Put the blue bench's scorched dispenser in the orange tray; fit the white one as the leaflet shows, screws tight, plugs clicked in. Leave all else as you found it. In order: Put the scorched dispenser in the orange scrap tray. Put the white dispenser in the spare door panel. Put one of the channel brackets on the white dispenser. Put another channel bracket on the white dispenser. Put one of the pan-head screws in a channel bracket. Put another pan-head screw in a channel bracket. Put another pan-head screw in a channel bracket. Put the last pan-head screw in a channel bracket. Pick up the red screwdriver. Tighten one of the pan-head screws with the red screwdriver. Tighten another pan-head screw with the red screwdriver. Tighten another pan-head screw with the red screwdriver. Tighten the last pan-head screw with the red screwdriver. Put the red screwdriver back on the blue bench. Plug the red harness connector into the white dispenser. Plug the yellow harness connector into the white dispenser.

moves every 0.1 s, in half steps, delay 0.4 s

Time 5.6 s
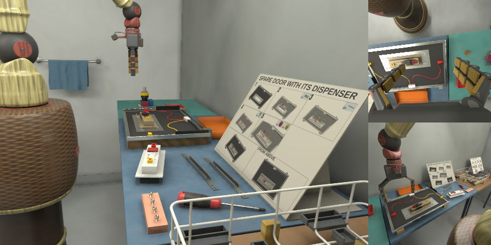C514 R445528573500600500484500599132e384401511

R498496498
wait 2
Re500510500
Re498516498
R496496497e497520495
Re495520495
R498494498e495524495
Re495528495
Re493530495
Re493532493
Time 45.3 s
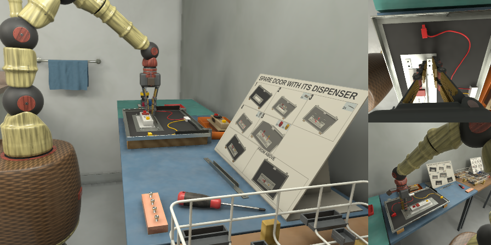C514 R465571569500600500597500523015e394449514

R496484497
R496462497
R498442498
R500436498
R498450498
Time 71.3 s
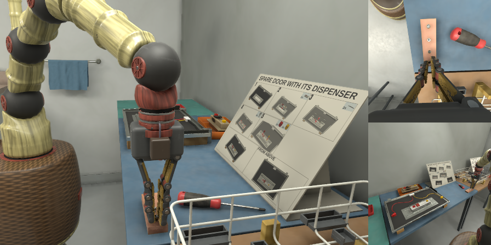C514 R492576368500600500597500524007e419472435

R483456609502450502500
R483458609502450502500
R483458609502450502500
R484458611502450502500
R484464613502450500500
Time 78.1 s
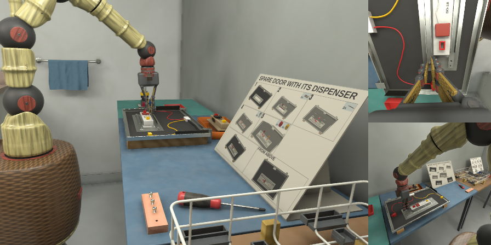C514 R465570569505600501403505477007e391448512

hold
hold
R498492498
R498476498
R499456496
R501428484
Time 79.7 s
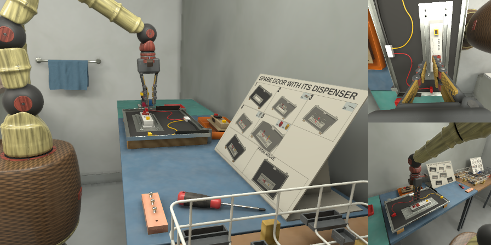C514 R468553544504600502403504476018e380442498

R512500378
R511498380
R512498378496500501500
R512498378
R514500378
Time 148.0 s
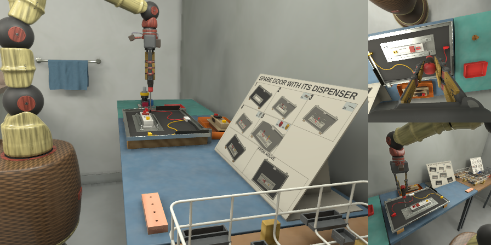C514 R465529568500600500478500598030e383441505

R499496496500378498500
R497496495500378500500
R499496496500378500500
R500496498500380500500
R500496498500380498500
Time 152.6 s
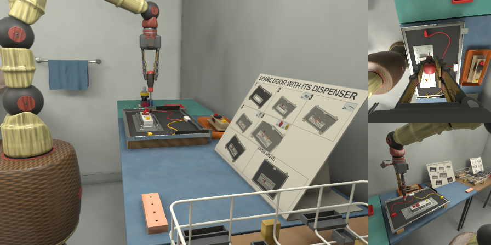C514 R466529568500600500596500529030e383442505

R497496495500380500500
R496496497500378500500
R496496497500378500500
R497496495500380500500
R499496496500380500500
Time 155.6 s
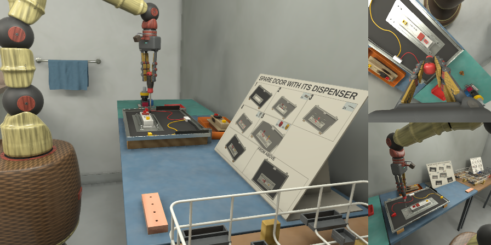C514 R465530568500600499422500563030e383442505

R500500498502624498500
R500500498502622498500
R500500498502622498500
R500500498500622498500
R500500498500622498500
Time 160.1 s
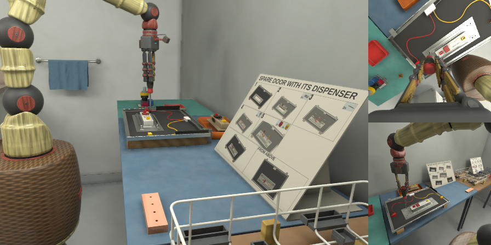C514 R465530567500600500467500406030e383442505

R496500499502624500500
R496500497502624500500
R498500500502624500500
R498500500502622500500
R498500500502622500500
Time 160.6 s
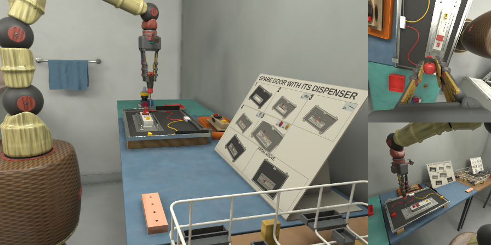C514 R465530567500600499408500462030e383442505

R498500500502624498500
R498500500502624498500
R500500500502624498500
R500500500502622498500
R500500500502622498500
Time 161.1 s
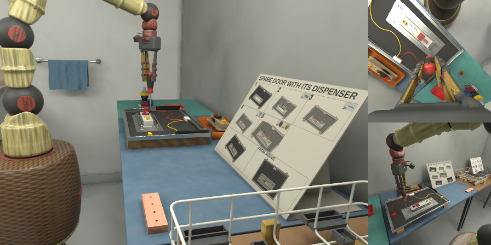C514 R465530568500600499422500563030e383442506

R500500498502624498500
R500500498502624498500
R500500498502624498500
R500500498500624498500
R500500498500624498500
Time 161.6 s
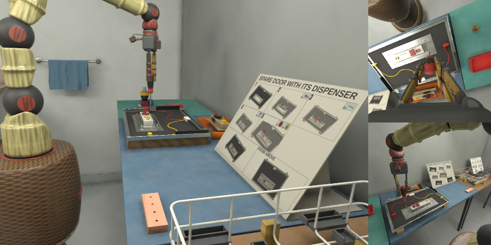C514 R465530568499600499518501598030e384442506

R499500496500622498500
R499500496500622498500
R499500496500616498500
R499494496500576498500
R498488498500524498500
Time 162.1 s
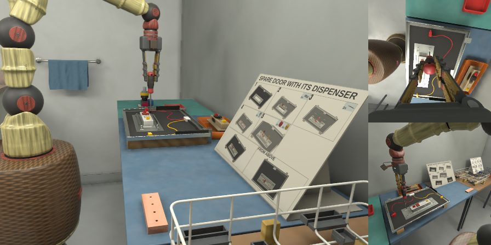C514 R466530568499600499595501531030e384442506

R498488498500460498500
R498490498500410498500
R496494497500384500500
R496496499500380500500
R496496499500380500500
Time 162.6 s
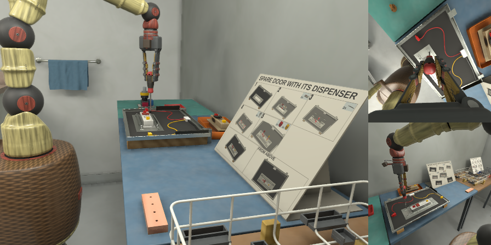C514 R466529568500600500596500472030e384442506

R496496499500380500500
R496496497500378500500
R496496497500378500500
R496496497500378500500
R496496497500380500500
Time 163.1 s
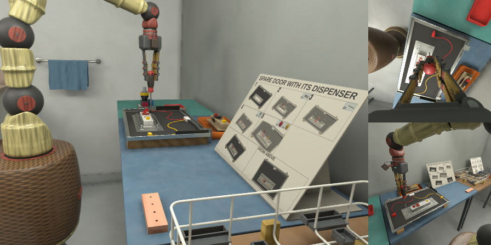C514 R466529568500600500575500566030e383442505

R497496495500380500500
R497496495500378500500
R497496495500378500500
R499496496498378500500
R499496496500380500500
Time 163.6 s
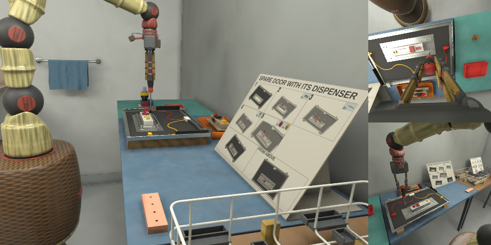C514 R465529568500600500478500598030e383442505

R499496496500380500500
R499496496500378500500
R499496496500378498500
R498496498500378498500
R499496496500380500500
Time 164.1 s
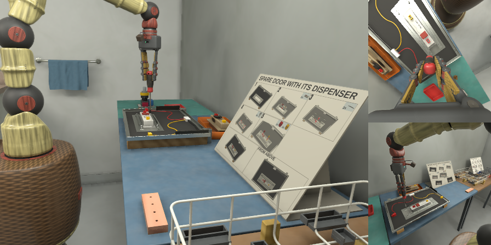C514 R465529568499600500404499528030e383442505

R500494498500380500500
R500496498500386500500
R500502498500426500500
R499508496500478500500
R496506497500542500500
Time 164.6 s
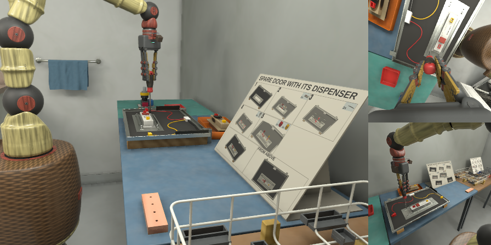C514 R465529567500600500430500429030e383442505

R496500497500590500500
R496500497500616500500
R496500497502622500500
R496500499502624500500
R496500499502624500500
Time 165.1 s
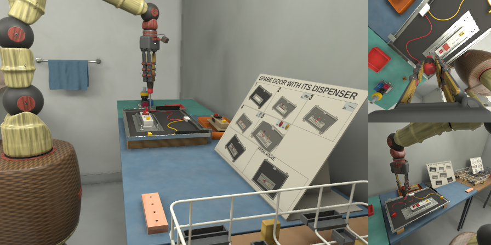C514 R465530567500600500448500415030e383442505

R498500502502622500500
R498500500502622500500
R498500500502622500500
R498500500502624500500
R498500500502624498500
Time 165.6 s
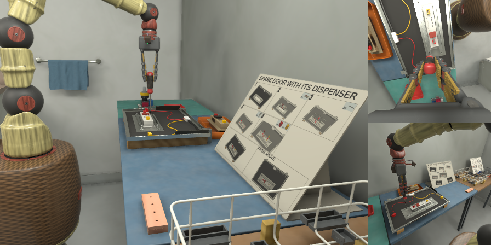C514 R465530567500600499400500504030e383442505

R498500500502622498500
R500500500502622498500
R500500500502622498500
R500500500502622498500
R500500498502624498500
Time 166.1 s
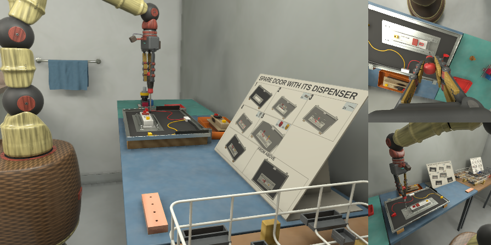C514 R465530568500600499456501590030e384442506

R500500498502624498500
R500500498502622498500
R498500498500622498500
R498500498500624498500
R499500496500624498500
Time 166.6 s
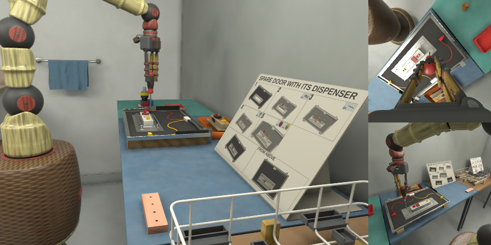C514 R465530568499600499558501582030e384442506

R499500496500614498500
R499500496500574498500
R498500498500532498500
hold
hold
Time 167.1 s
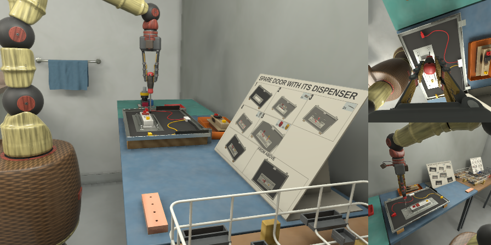C514 R466530568499600500599501489030e384442506

R498494498
R498488498500492498500
R498488498500452498500
R498490498500410498500
R496494497500384500500
R496496497500380502500
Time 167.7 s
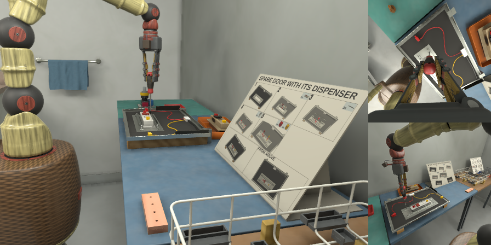C514 R466530568499600500594500467030e384442506

R496496499500378502500
R496496499500380500500
R496494497500380500500
R496496497500378500500
R496496497500378500500
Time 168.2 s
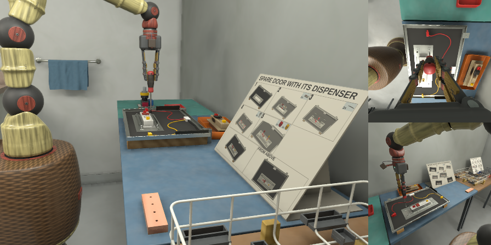C514 R466529568500600500592500539030e383442506

R496496497500378500500
R497496495500380500500
R497496495500380500500
R499496496500378500500
R499496496500378500500
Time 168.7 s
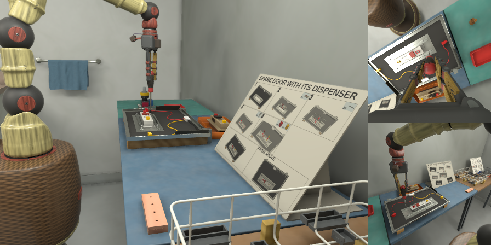C514 R465529568500600500510500600030e383442505

R499496496500378500500
R499496496500380500500
R499496496500380500500
R499496496500378500500
R498496498500378500500
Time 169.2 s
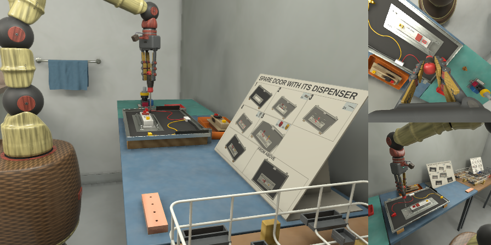C514 R465529568500600500417500556030e383442505

R498496498500378498500
R500496498500380498500
R499496496500388500500
R499502496500426500500
R498508498500476500500
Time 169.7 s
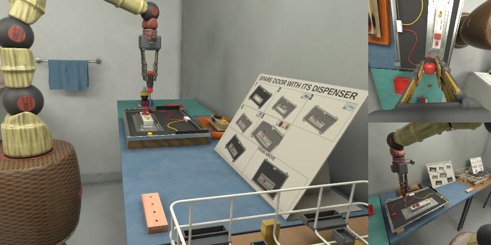C514 R465529567499600500411499454030e383442505

R498506498500538500500
R496500497500586500500
R496500497500610500500
R496500499502614500500
R496500499502616500500
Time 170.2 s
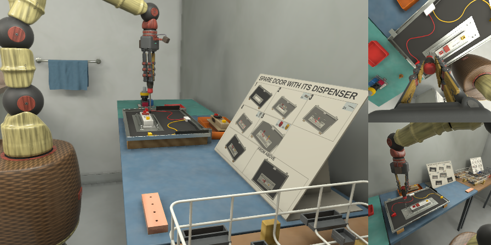C514 R465530567500600500465500406030e383442505

R496500499502616500500
R498500500502616500500
R498500500502614500500
R498500500502616500500
R498500500502616500500
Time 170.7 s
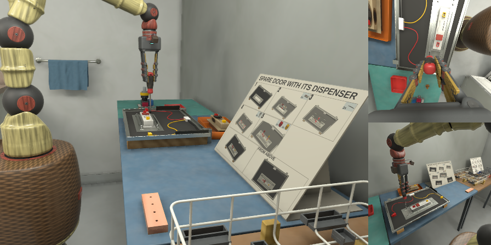C514 R465530567500600500406500466030e383442505

R498500500502616500500
R498500500502614498500
R498500500502616498500
R498500500502608498500
R500500500502570498500
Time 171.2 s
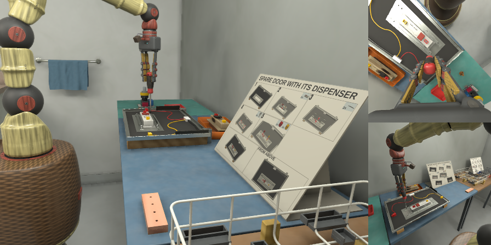C514 R465530568500600499421500562030e383442506

R498500500502530500500
hold
hold
R498500498502546498500
R498500498502592498500
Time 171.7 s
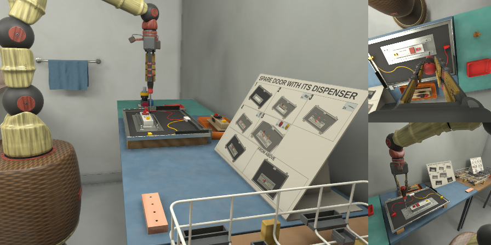C514 R465530568500600499498501600030e384442506

R500500498502616498500
R500500498502618498500
R500500498502620498500
R500500498502620498500
R500500498500620498500
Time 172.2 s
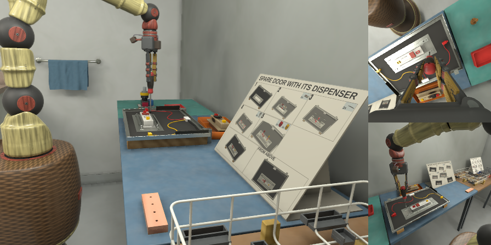C514 R465530568500600499530501595030e384442506

R498500498500612498500
R498500498500574498500
hold
hold
hold
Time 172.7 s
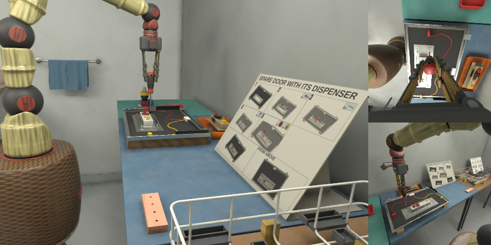C514 R466530568499600499597501523030e384442506

R498494498
R498488498502494498500
R498486498502454498500
R496490497502408498500
R494496497500384500500
R496496499500380500500
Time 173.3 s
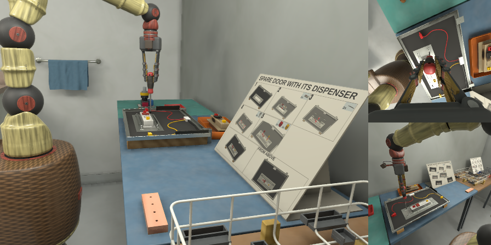C514 R466530568499600499600501491030e384442506

R498496500500378500500
R496496497500378500500
R497496495500378500500
R497496495500378500500
R496496497500378500500
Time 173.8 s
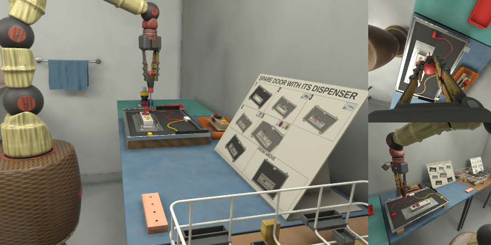C514 R465529568500600500573500569030e383442505

R496496497500378500500
R496496497500378500500
R497496495500378500500
R499496496500378498500
R499496496500378498500
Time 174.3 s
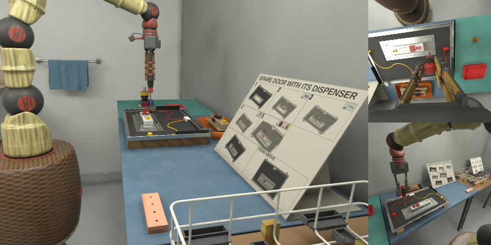C514 R465529568500600500474500596030e383442505

R499496496500378500500
R499496496500378500500
R499496496500378500500
R499496496500378500500
R499494496500378500500
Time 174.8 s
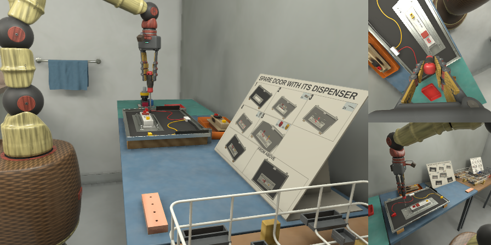C514 R465529568500600500403500522030e383442505

R500494498500378498500
R500496498500378498500
R500498498500386500500
R498502498500426500500
R498508498500478500500
